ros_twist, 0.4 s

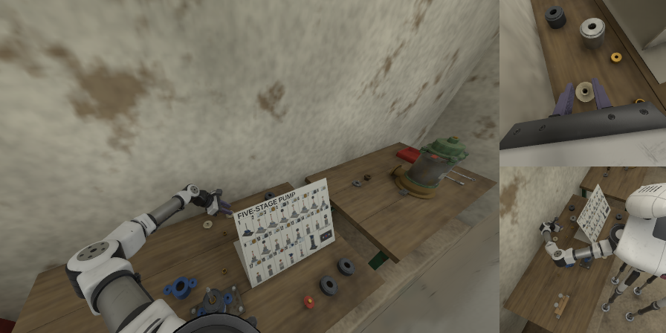R 769 -179 50, -13 -69 -71, -98 18 0, 34. Base. Camera 247 -38 735, 71 -35 -61, -44 -90 0

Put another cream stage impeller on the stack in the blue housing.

twist: {linear: {x: 0.002, y: -0.002, z: -0.046}, angular: {x: 0.00, y: 0.00, z: 0.00}}
gripper: {position: 0.034}
cmd_vel: {linear: {x: 0.000, y: 0.000}, angular: {z: 0.000}}
